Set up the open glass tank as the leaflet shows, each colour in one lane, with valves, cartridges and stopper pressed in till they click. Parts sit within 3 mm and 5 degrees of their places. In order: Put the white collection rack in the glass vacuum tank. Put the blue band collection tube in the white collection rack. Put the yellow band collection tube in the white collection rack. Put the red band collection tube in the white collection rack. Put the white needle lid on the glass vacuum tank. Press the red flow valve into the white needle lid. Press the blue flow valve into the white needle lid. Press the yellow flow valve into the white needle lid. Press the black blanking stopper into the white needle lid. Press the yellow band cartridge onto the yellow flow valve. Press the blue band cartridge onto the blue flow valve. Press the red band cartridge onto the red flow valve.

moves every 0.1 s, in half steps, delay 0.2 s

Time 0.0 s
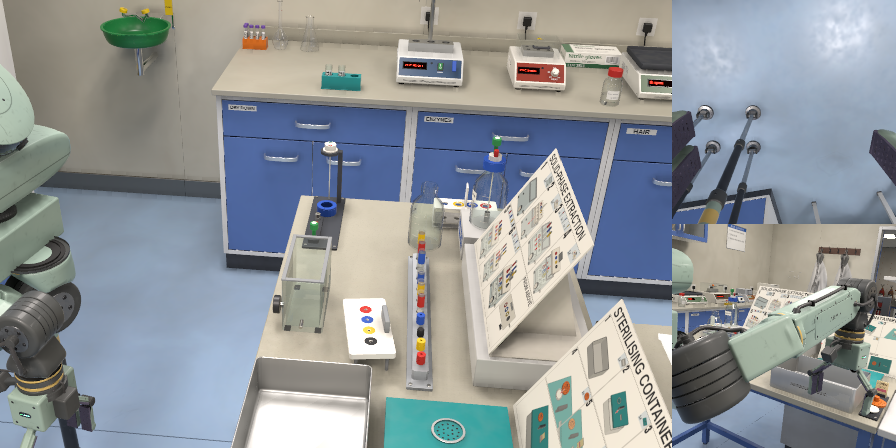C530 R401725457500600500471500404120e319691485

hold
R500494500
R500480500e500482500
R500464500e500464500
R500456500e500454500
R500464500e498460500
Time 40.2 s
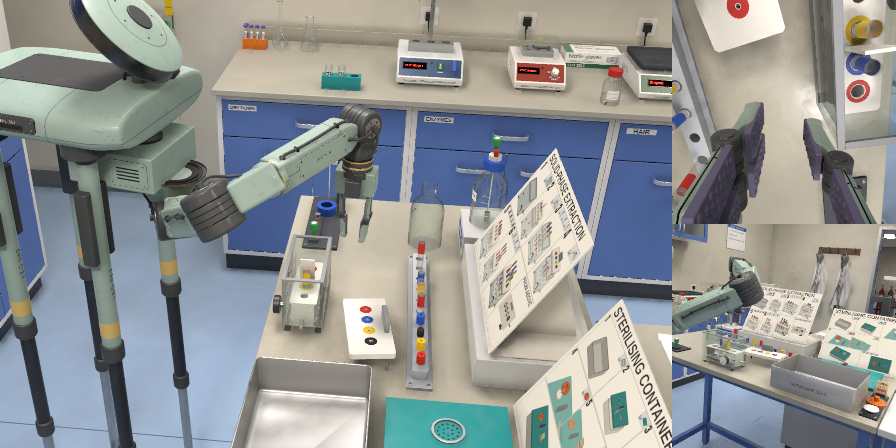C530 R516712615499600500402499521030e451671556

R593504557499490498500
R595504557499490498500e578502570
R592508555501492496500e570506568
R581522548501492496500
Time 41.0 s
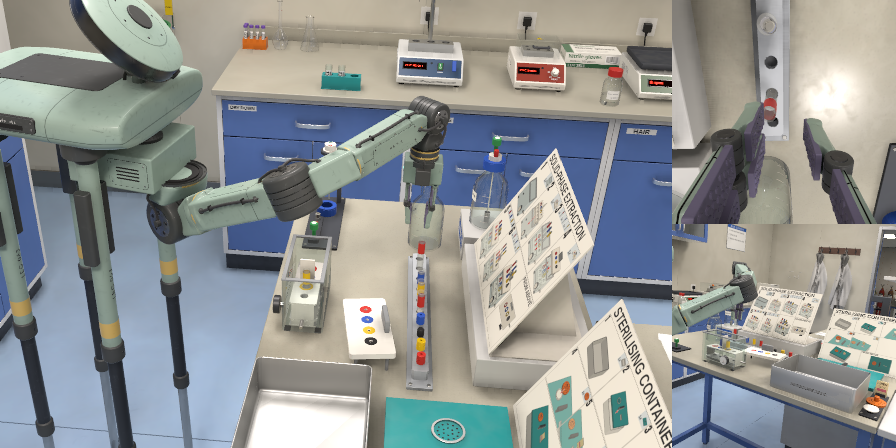C530 R552717636499600500400499509030e484675582

hold
hold
hold
R500520500
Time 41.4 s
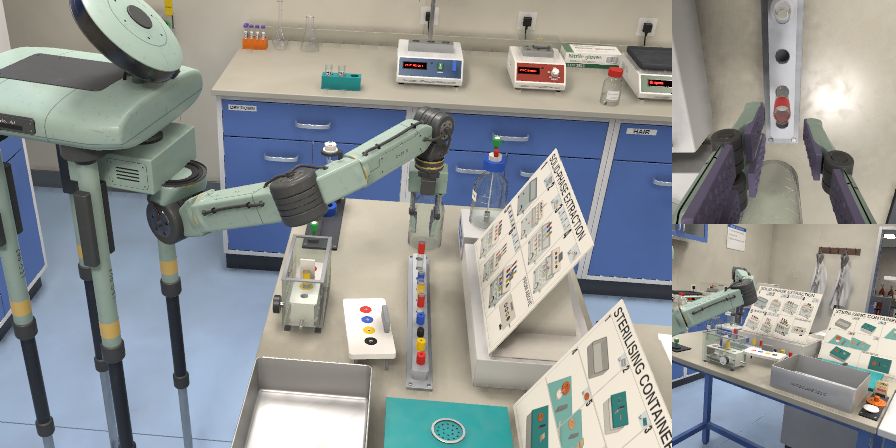C530 R554722638500600500400500508030e485678582

R500538500
R502546499e500512492
R502540499e499510494
R500522500
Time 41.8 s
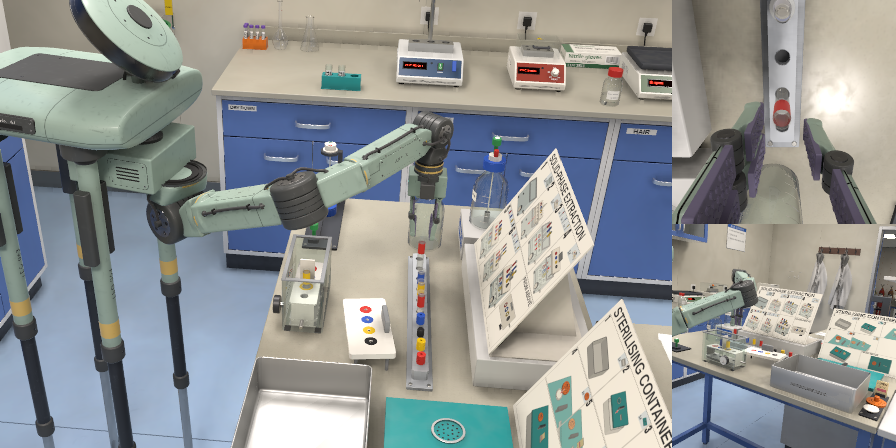C530 R555727638500600500400500508030e486680581

hold
R500500500
R498500500500500500478
hold
R500500500
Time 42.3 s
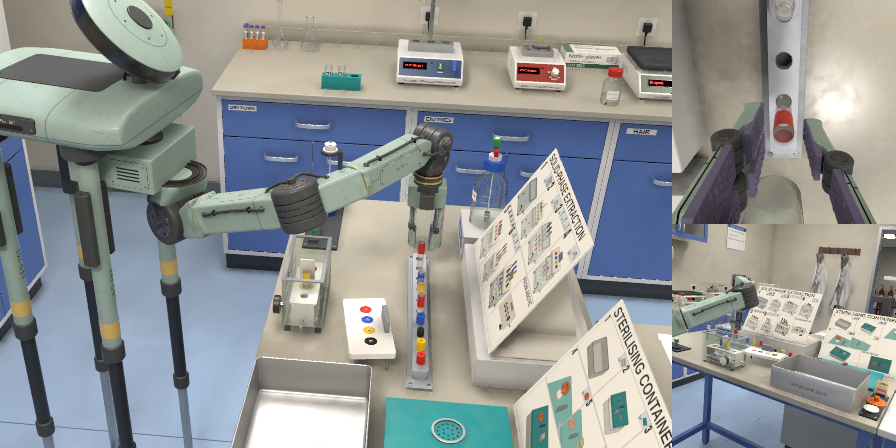C530 R555731638500600500400500508030e486681580

hold
hold
hold
hold
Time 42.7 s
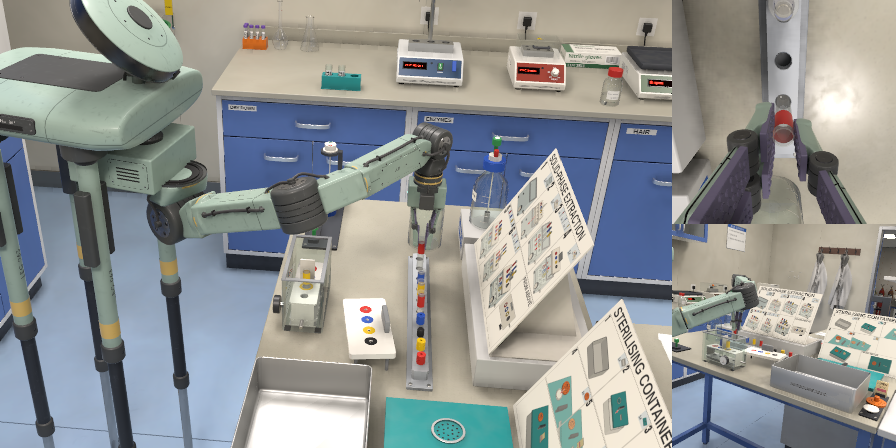C530 R555731638500600500400500508014e486681580

hold
hold
hold
R500482500
R500460500
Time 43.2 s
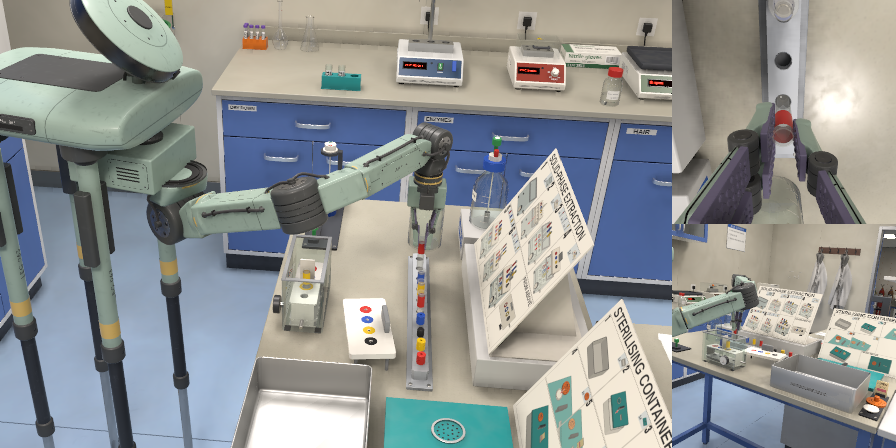C530 R555731638500600500400500508013e486681580

R500432500
R496412499498500500500
R486404497e486454517
R473406494e475450509
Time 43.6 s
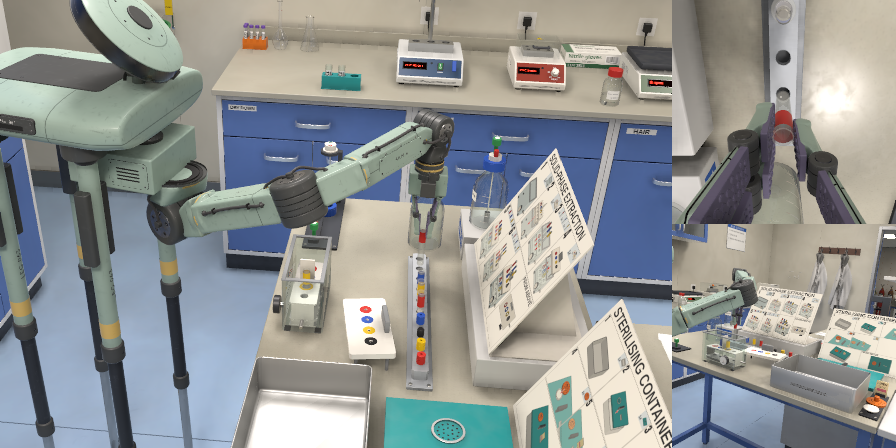C530 R555721637500600501400500508013e485678581

R452416485
R433428478e462476470
R418450474e460496453
R410470471
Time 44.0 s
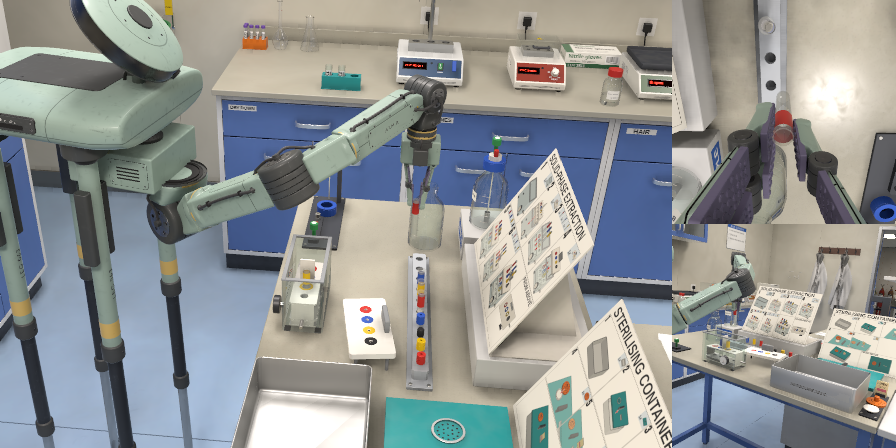C530 R547702635501600500400501508013e480669583

R405486469
R401494468
R399500468
R403502469
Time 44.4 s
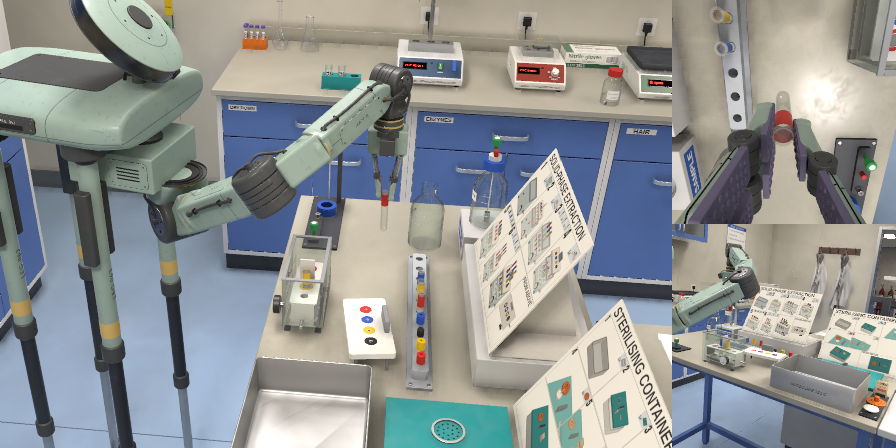C530 R528696629501600500400501508013e469668572

R403502469e425504451
R398504470e414496455
R398510470e416504457
R408522472
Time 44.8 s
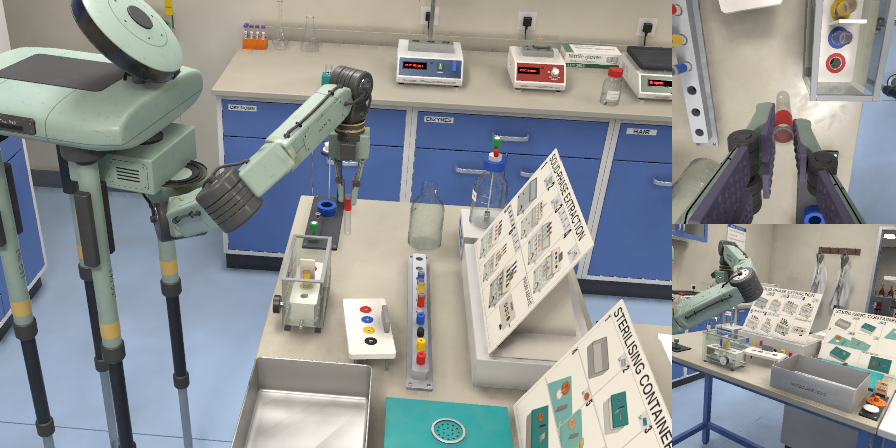C530 R507696623501600500400501508013e455669560

R437550479
R468572488
R486568497
R496548499
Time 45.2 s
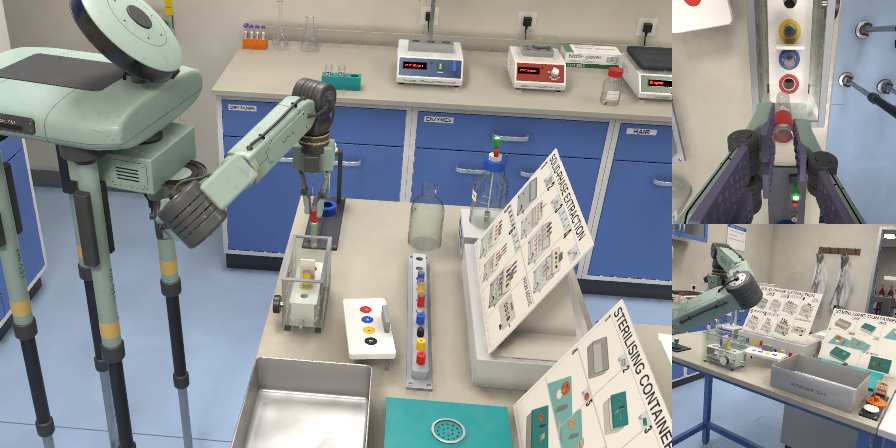C530 R491703618501600499400501508013e439672552

R500524500
hold
R500500500
hold
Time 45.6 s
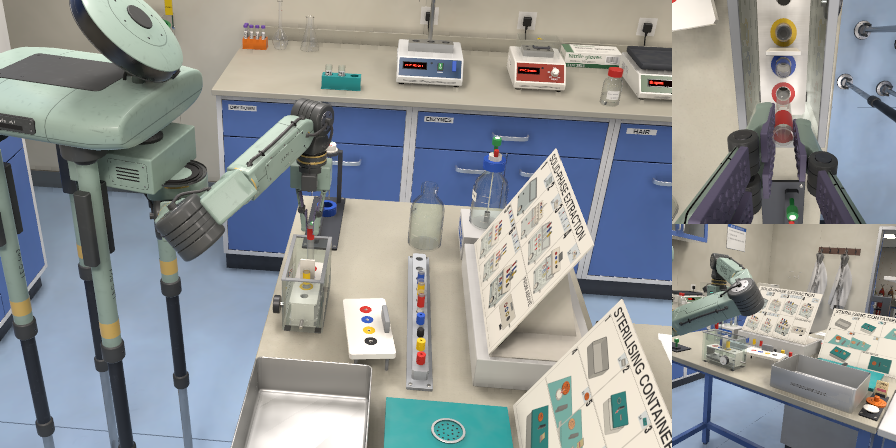C530 R490712618500600500400500508013e438677549

R500502500
R500510500
R500522500
R498526500
R500528500
R500536500
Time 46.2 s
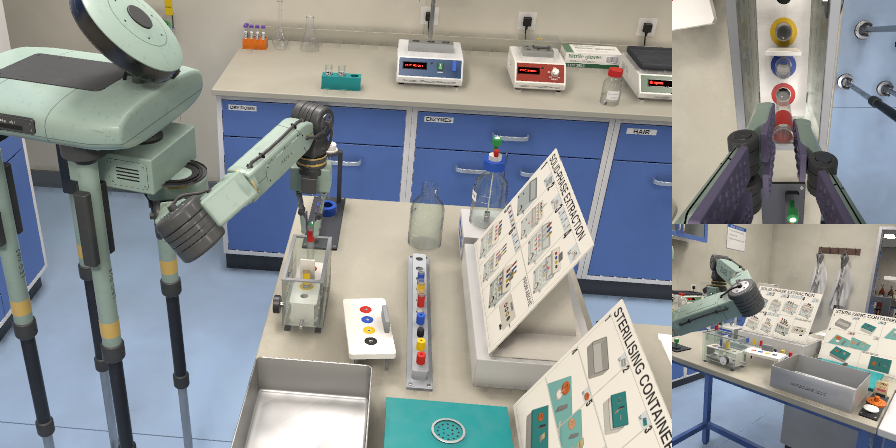C530 R490715618500600499400500508013e438679548

R500548500
R500550500
R500544500
R500532500
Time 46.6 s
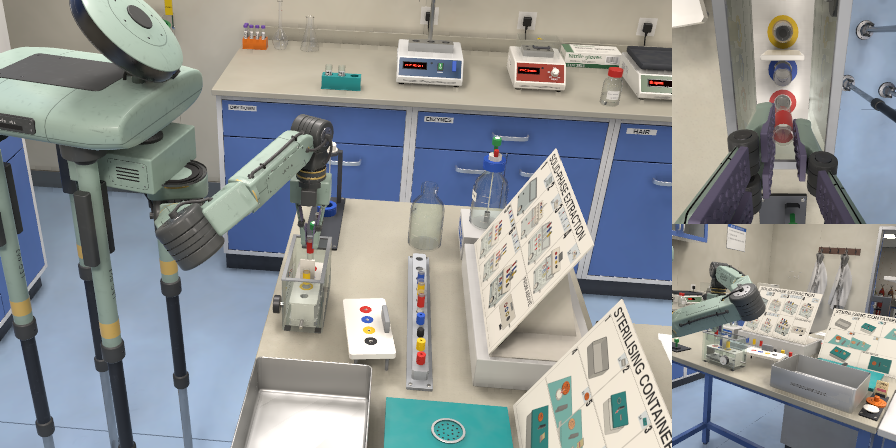C530 R490723618500600500400500508013e438683546

R500520500
hold
hold
hold
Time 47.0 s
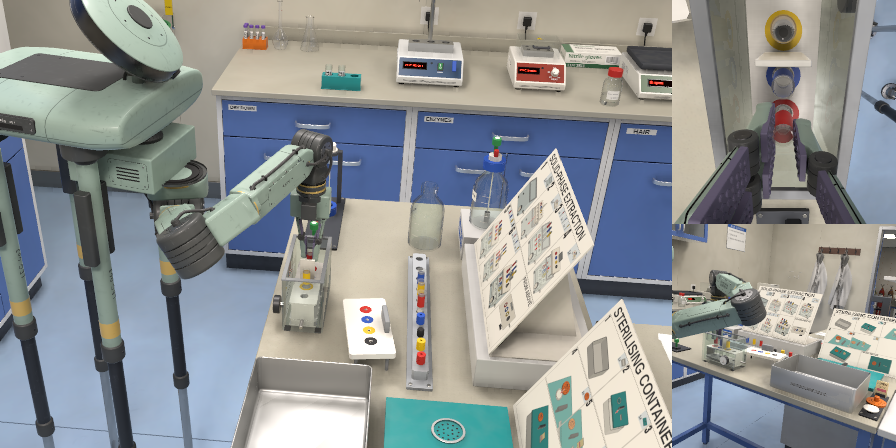C530 R490729618500600500400500508013e439685545

R500500500500500500510
hold
hold
hold
